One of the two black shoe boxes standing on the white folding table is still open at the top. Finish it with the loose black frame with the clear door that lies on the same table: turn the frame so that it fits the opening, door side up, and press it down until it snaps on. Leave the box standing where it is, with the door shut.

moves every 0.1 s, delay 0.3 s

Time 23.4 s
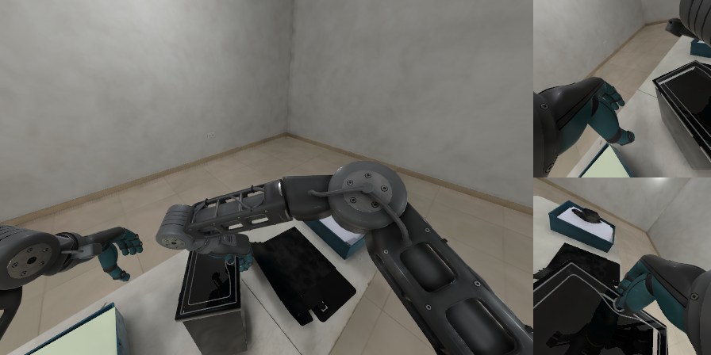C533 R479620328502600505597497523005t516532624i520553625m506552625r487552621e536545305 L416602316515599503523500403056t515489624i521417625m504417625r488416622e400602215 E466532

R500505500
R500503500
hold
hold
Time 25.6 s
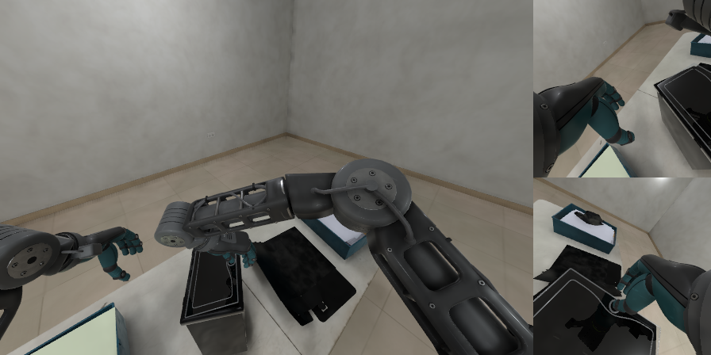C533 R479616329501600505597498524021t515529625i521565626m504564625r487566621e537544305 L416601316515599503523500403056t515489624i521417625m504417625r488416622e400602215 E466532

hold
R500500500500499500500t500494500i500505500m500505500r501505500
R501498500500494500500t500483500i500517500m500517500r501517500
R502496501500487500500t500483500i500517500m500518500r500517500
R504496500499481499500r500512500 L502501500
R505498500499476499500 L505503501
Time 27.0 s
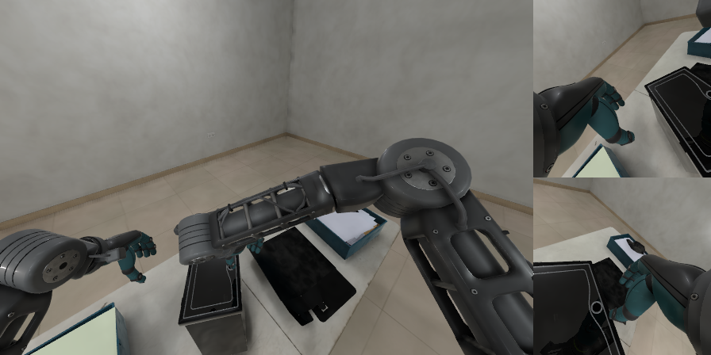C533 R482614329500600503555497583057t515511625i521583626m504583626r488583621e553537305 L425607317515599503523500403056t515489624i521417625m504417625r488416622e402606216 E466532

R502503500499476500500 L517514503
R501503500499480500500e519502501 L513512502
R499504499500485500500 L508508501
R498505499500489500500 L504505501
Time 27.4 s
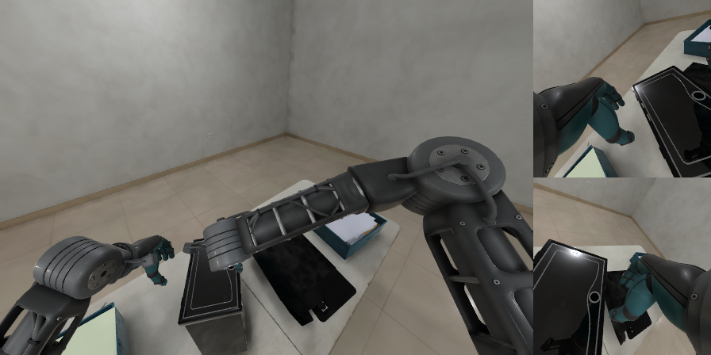C533 R483615328500600501516499599057t515511625i521583626m504583626r488583621e566537307 L434613319515599504524500403056t515489624i521417625m504417625r488416622e406609218 E466532

L502502501
hold
L500500500
hold
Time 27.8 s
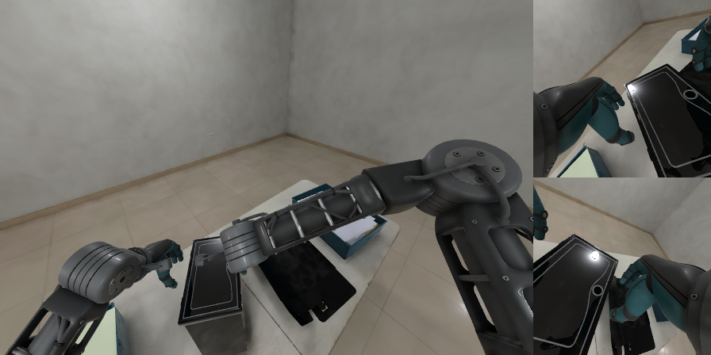C533 R483617328500600501491499600057t515511625i521583626m504583626r488583621e572539307 L438617319515599503524500403056t515489624i521417625m504417625r488416622e407612218 E466532

R500501500 L500501500
R499506500499499500500 L500506500
R498511499 L501512500
R499513499500499500500e499511506 L501515499
R500514500e501516508 L501514499
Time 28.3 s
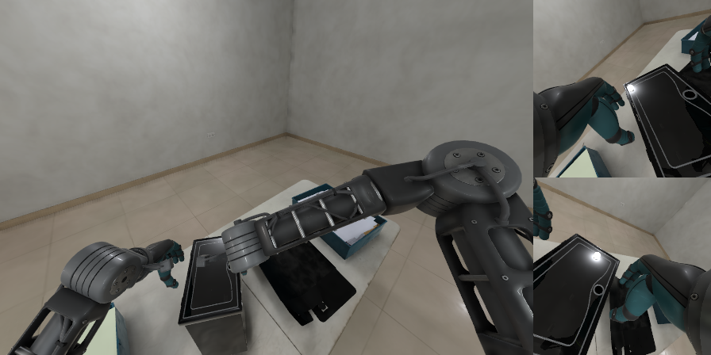C533 R483617328500600501490499600057t515511625i521583626m504583626r488583621e572539308 L439617319515599503524500403056t515489624i521417625m504417625r488416622e407612218 E466532

R500513500e500512506 L502512500
R497509499e496506503 L504510501
R493505498 L507505502
R491502498 L509502502
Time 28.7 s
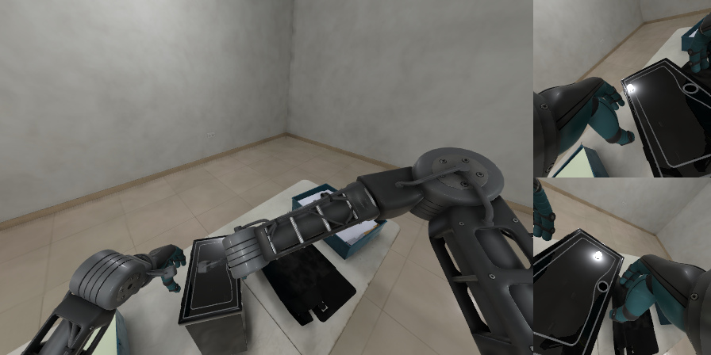C533 R483622328500600500489500599057t515511625i521583626m504583626r488583621e571543310 L439623319515599503524500403056t515489624i521417625m504417625r488416622e408614217 E466532

R493500499 L507500501
hold
Lt504501500
Rt504499500
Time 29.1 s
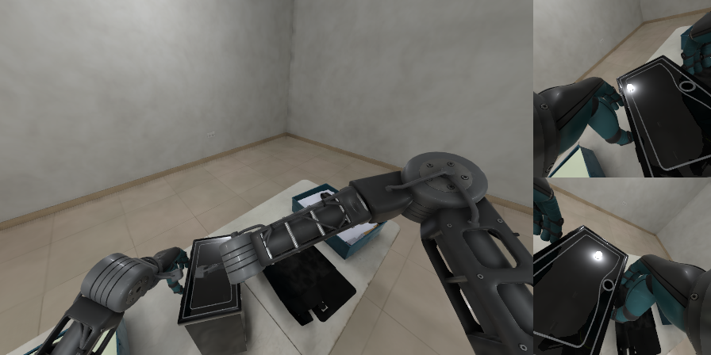C533 R481625327501600500489500599057t513511625i519583625m504583626r488583621e569545311 L441626320515599503524500403056t513489624i520417625m504417625r488416622e409616217 E466532

Rt505499500i503500500 L505500501t505501500i503500500
R495502498 L506501501
R494503498t506499500 L508503501t506501501
R494505498t507499500i504501500 L509505500500501499500i504500501
R494506497 L509507500t507501501
R494507497t509500500 L509508500t508500500
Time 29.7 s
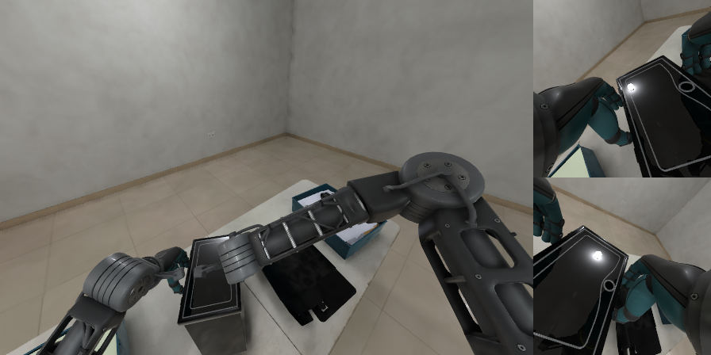C533 R480625327501600500490500599057t512511624i519583625m504583626r488583621e568545311 L441626320514599504525500403057t512489624i519417625m504417625r488416622e409616217 E466532

R494508497 L510509500t509500500
R494508496t511500501i505502501 L509509500i505498500
R494508496i506502501 L509510499t510499501
R494508496t512501501 L510510499t511498501i506497501
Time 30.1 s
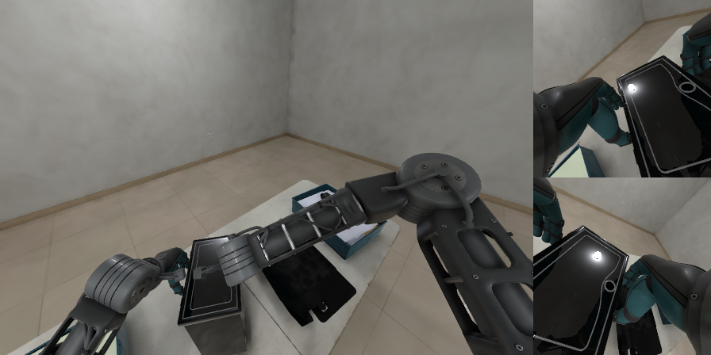C532 R480626328500600501490499600057t511510624i518582625m504583626r488583621e567546311 L441626320514599504525500403057t512490624i519419625m504417625r488416622e409616217 E466532

R494508496t513501501i507502501 L510509499i506497501
Rt514502501 L510509499t511498500
R494508496t515502501 Lt511498500i506497500
Ri508501500 Lt511498500
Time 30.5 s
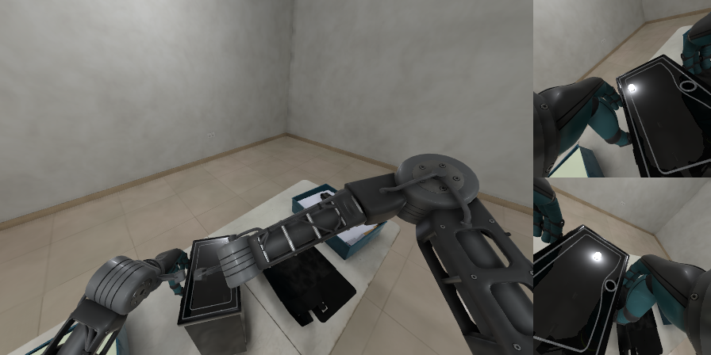C532 R480627328500600501490499600058t511510624i518583625m504583626r488583621e567546311 L441627320514599505525501403057t512490624i520418625m504417625r488416622e409617216 E466532

Rt511502500i506500500m500499500 Lt512498500
R494507496t505509500i503496500m500497500
R496504497498498500500t504516499i502492500m500495499 L508504499i506498501
R498500497t504517499i502491500 L506500499
R499497498t505510499i503493500m500499499 L506497499
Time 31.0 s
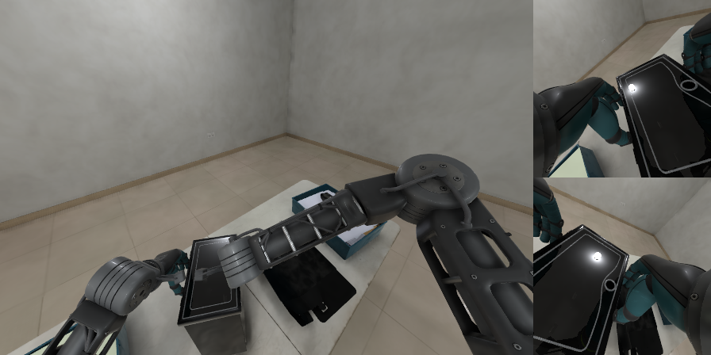C532 R480627328500600501490499600058t512510624i519583625m504583626r488583621e568546311 L441627320514599505526501403057t514490624i521417625m504417625r488416622e409617216 E466532

R499495498t504500500i503495500m500501500 L506496500i503499500
R498495498t503495500i503497500m500502500 L505495501
R497495499t503494501i503498500m500502501 L504495501
Rt502494500i502499500 Lt507499500i501499500
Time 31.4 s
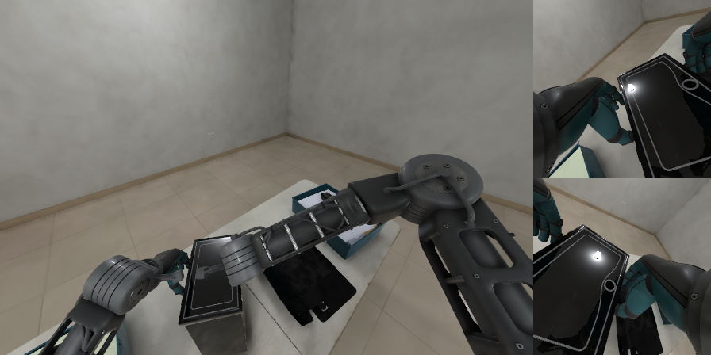C533 R481626327500600500490500599043t512522623i518582625m504579625r488583621e569546311 L441627320515599504525500403057t517489624i524416626m504417625r488416622e409616216 E466532

Rt502494501i502500500m500502500 L504498501
Rm500501500 Lt506499500
Rt502496501i502500500 Lt505499500i500499500
Rt503496500
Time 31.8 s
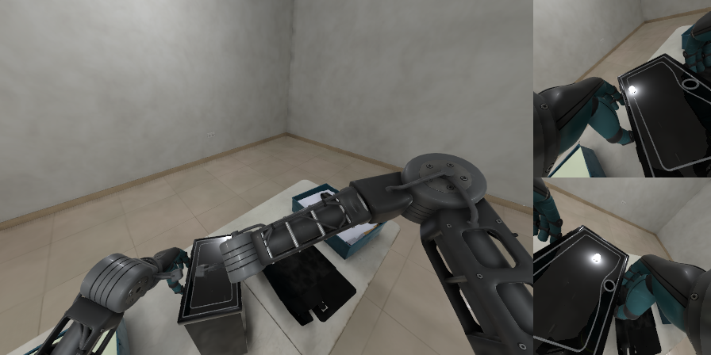C533 R481625328500600500490500599048t513518624i519581625m504581625r488583621e570546311 L441626320515599503524500403057t518489624i524417626m504417625r488416622e409616217 E466532

Li499499500
R498500499i502500500m500501500r500501500 Lt505505501i499493500m500494500r500494500
R498501499t502491501i502506501m500506500r500506501 L503501500t505520500i499479499m500482500r500483500
R498503499t502481501i502512502m500516501r500515501 L503503500t505528496i500474497m500477500r500479500
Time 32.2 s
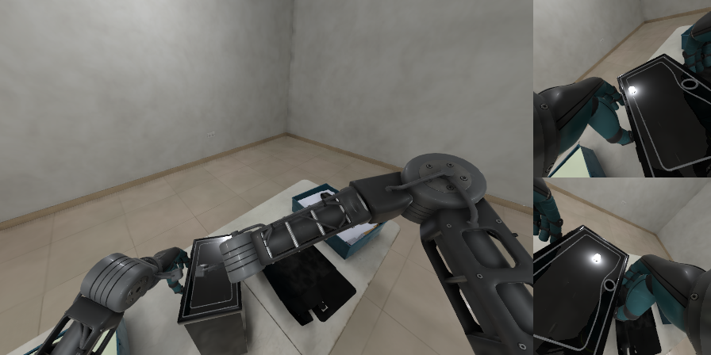C533 R481625327500600500489500599052t513515624i519582625m504582625r488583621e569546311 L441626320515599503524500403057t517489624i523417626m504417625r488416622e409616217 E466532

R499503499t503476500i502520500m500522500r500518500 L502504500t505527493i500477495
R501503500t504478498i502516499m500518500r500514499 L500503500t506518493i501484493r500492499
R506501501t506483496i502516496r500510499 L494502499t506516494r500497500
R512500502t506487496i502511496 L489501498t507513495i501487494
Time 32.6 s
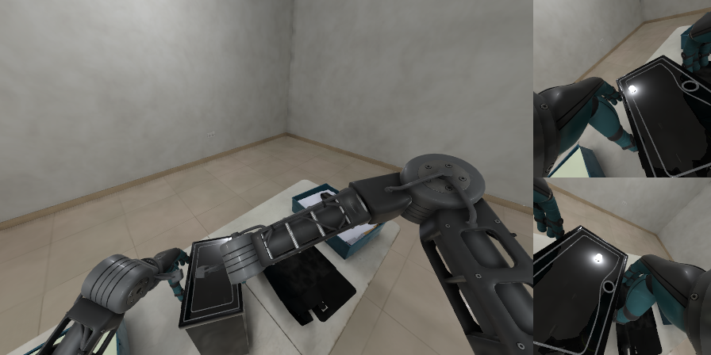C533 R481626327500600500489500599072t511504625i519590627m504593626r488593623e569546311 L441626320515599503524500403093t516507624i521399625m504398626r487398622e409616217 E466532

R516498503t504494498i500504499 L485498496501500500500t504502499i501498499
R518495502501500500500t500501501i500499501 L483494494502500500500t497493504i500504502
R519489497504500501500t498505502 L485489487506500501500t495491505i500505502
R518483493508500501500 L489484479511500502500t495493503
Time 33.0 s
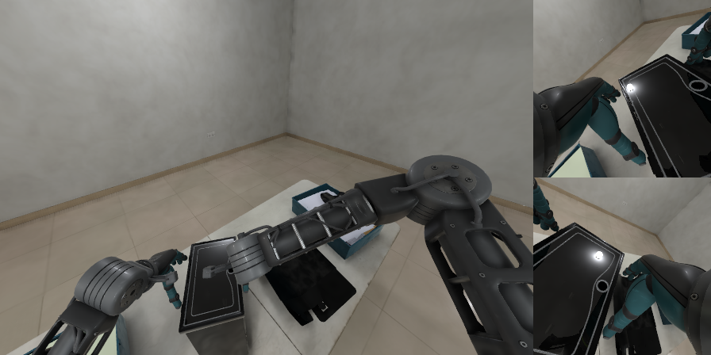C533 R484626328500600500488500599096t517483621i522608623m504606626r487606622e572547311 L437627319515599504524500403096t522522618i521388622m504394625r487393622e408617215 E466532

R518481490510500501500e520501497 L491482475514500503500t496496502
R518481489510500502500i500501500 L492481474515500503500
R519481489510501502500 L493481474515500503500
R518480490510501501500 L492481475515500503500t499500500
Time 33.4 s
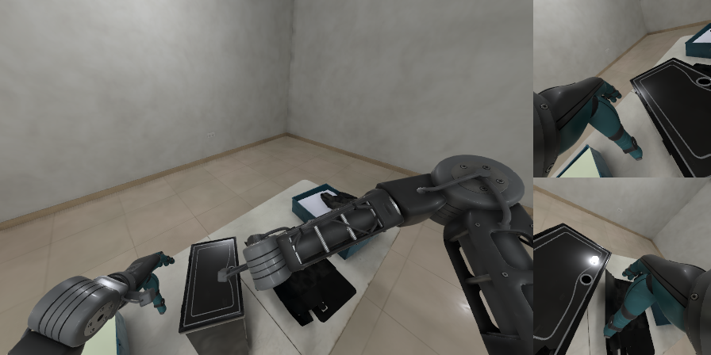C533 R492620326498600508488492599096t515487623i521605625m504606626r487606622e581546310 L431621313513598516523513404096t518514622i521394624m504394625r487393622e403618207 E466532

R516482491509500501500 L492482477514500502500
R514485492508500501500 L494485481512500502500
R509491496 L496492489507500501500
R503497499501500500500 L499498496
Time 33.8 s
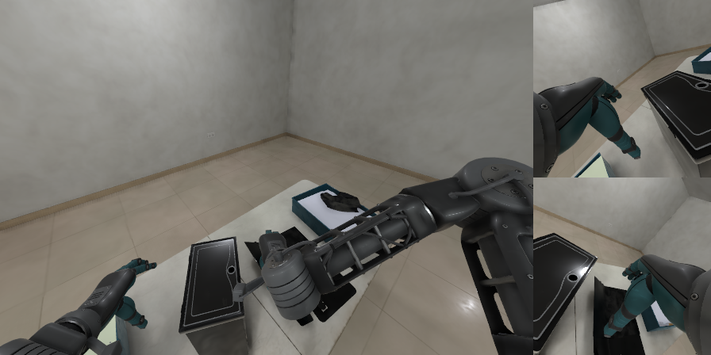C533 R500612322495597523489476597096t515487623i521606624m504606626r487606622e590546308 L428613303509592538523536409096t516512623i521394624m504394625r487393622e397622191 E466532

hold
L500500501
E501500
E512503
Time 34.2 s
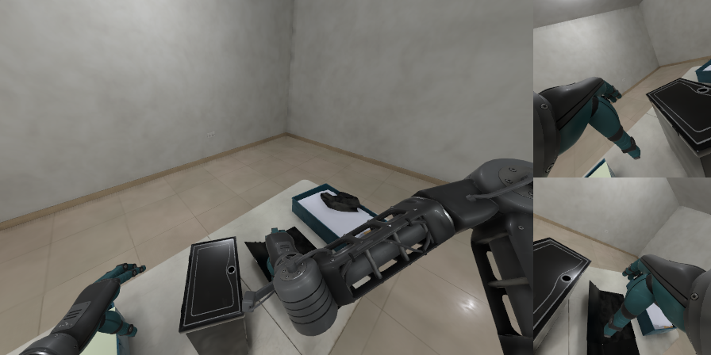C533 R503608321494596529490471595096t515487623i521606624m504606626r487606622e594546306 L426609299508588546522544413096t515512623i521394624m504394625r487393622e396623182 E466532

E534507
E562513
E591519
E617525
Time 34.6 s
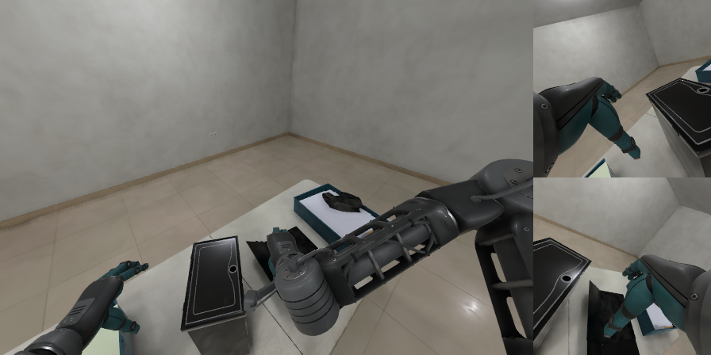C533 R506608321495596529492471595096t515487623i521606624m504606626r487606622e596546304 L428609301509588546520544412096t515512623i521394624m504394625r487393622e395623185 E467532

E639530
E655533
E665535
E668535
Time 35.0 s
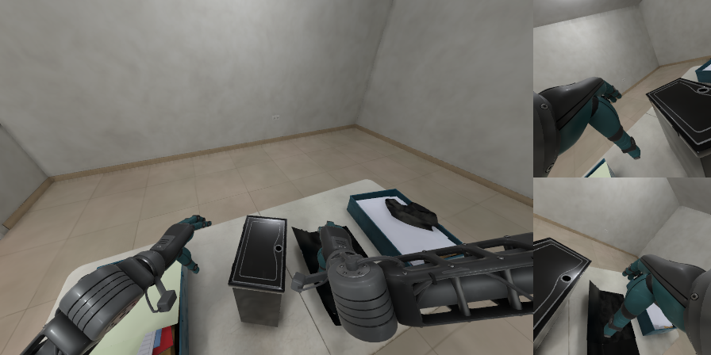C538 R541606311507596528530471591096t515487623i521606624m504606626r487606622e618544260 L462607323526588539484543411096t515512623i521394624m504394625r487393622e386621230 E490537

E663534
E652532
E634528
E611524
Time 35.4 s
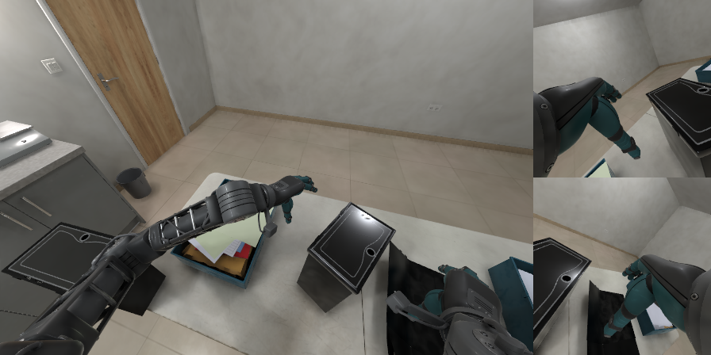C546 R585603264524596517582471549096t515487623i521606624m504606626r487606622e609541175 L533604325545588512430543443096t515512623i521394624m504394625r487393622e414618304 E531546

E583518
E552511
hold
hold
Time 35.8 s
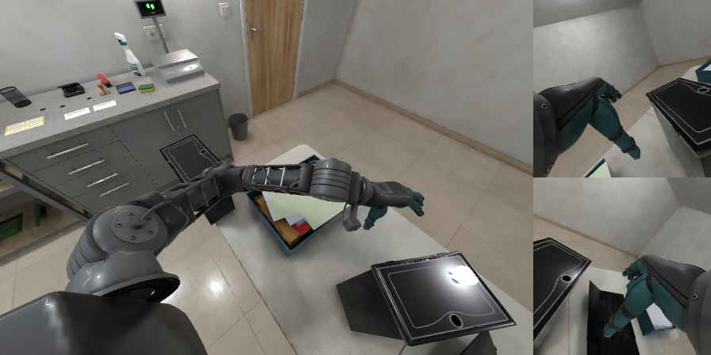C553 R590601213529596501596471497096t515487623i521606624m504606626r487606622e562538125 L579602292544588486410543490096t515512623i521394624m504394625r487393622e468615339 E564553

hold
hold
hold
hold
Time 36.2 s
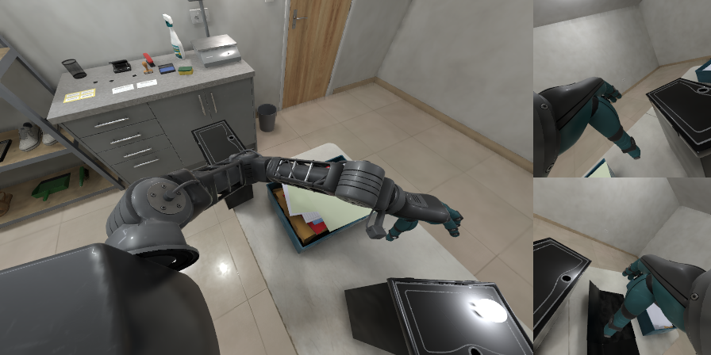C555 R586600202529596497594471485096t515487623i521606624m504606626r487606622e548538118 L586601282542588480410543502096t515512623i521394624m504394625r487393622e482615342 E572554

hold
R500499500 L500498500
R500494500e500492501 L500494500e500492502
R500488500e500485501 L500488500e499486502
R500483500e500481501 L500483500e499482501
R500479500e500480500 L500479500e501480500
R500475500e499479499 L500475500e503478500
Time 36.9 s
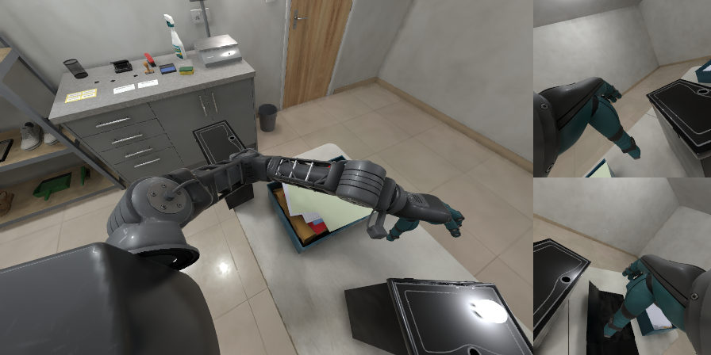C555 R586600201529596497594471484096t515487623i521606624m504606626r487606622e547538118 L586601281542588480410543502096t515512623i521394624m504394625r487393622e482615342 E572554

R500475500e499479499 L500475500e503478500
R500479500e500480500 L500478500e501479500
R500480500e501480500 L500480500e500480500
R500480500e500480500 L500480500e500480500
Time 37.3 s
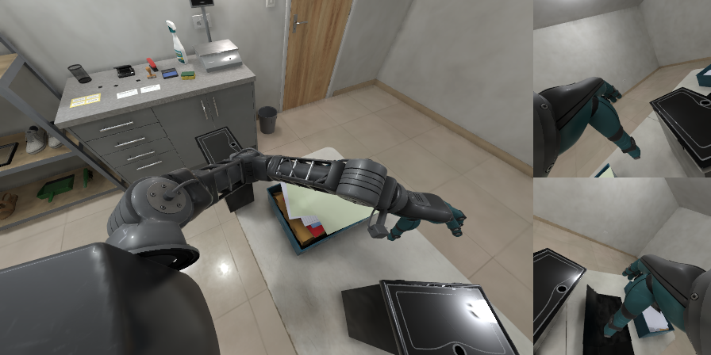C555 R586599201529596497594471484096t515487623i521606624m504606626r487606622e547538118 L586600281542588480410543502096t515512623i521394624m504394625r487393622e483615343 E572554

R500481500e500480500 L500481500e500480500
R500480500e500480500 L500481500e500480500
R500481500e501480500 L500481500e500480500
R500480500e500480500 L500480500e500480500
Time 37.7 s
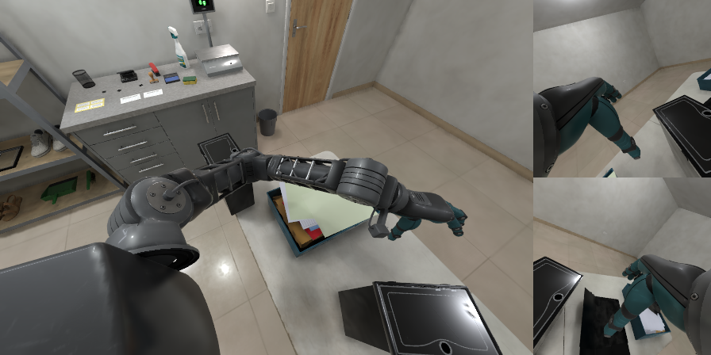C555 R586599201529596497594471484096t515487623i521606624m504606626r487606622e547538118 L586599281542588480410543502096t515512623i521394624m504394625r487393622e483615343 E572554

R500481500e500480500 L500481500e500481500
R500480500e500480500 L500480500e500481500
R500480500e500480500 L500480500e500480500
R500480500e500480500 L500480500e500480500
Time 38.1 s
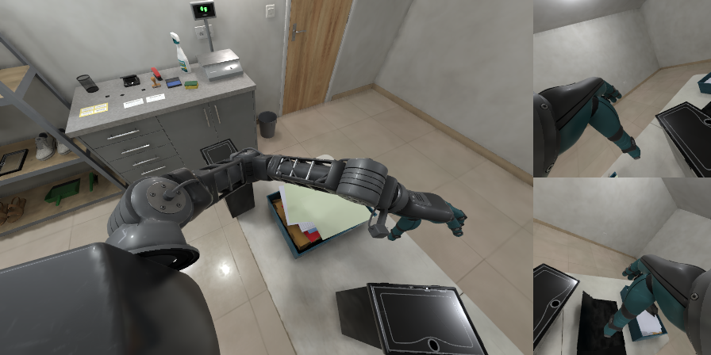C555 R586599201529596497594471484096t515487623i521606624m504606626r487606622e547538118 L586599281542588480410543502096t515512623i521394624m504394625r487393622e483615343 E572554

R500481500e501481500 L500481500e500480500
R500481500e501480501 L500481500e500480500
R500481500e500480500 L500480500e500480500
R500480500e500480500 L500480500e500480500
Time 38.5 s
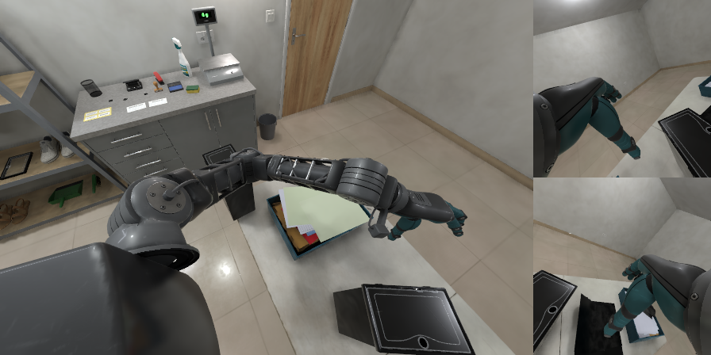C555 R586599201529596497594471484096t515487623i521606624m504606626r487606622e547538118 L586599281542588480410543502096t515512623i521394624m504394625r487393622e483615343 E572554

R500481500e501480500 L500481500e499480500
R500485500e502480502 L500485500e497481500
R500491500e502486502 L500491500e497487500
R500496500 L500496500
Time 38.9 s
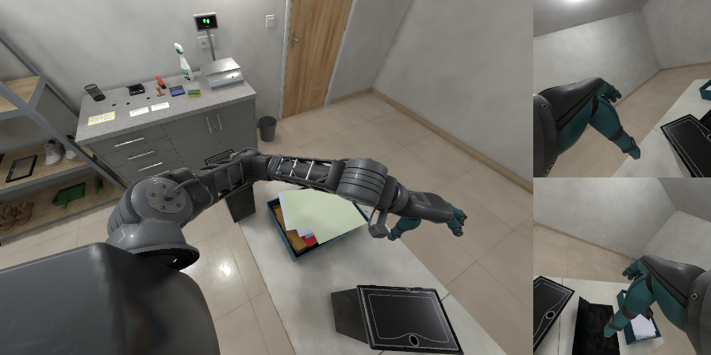C555 R586599201529596497594471484096t515487623i521606624m504606626r487606622e547538118 L586600281542588480410543502096t515512623i521394624m504394625r487393622e483615343 E572554

hold
hold
hold
hold
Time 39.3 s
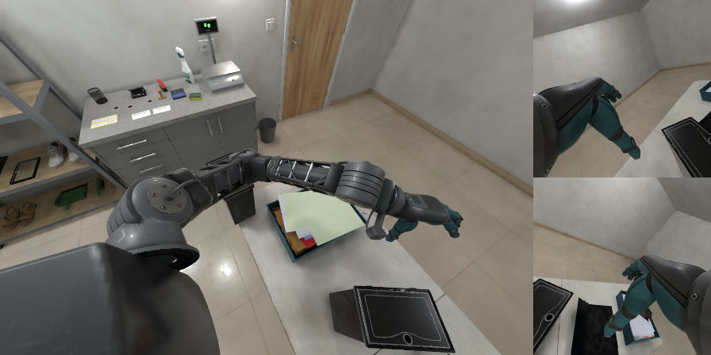C555 R586601201529596497594471484096t515487623i521606624m504606626r487606622e548537119 L586602281542588480410543502096t515512623i521394624m504394625r487393622e482614343 E572554

hold
B500500503
B501500509
B501500516
B501500522
B501500529
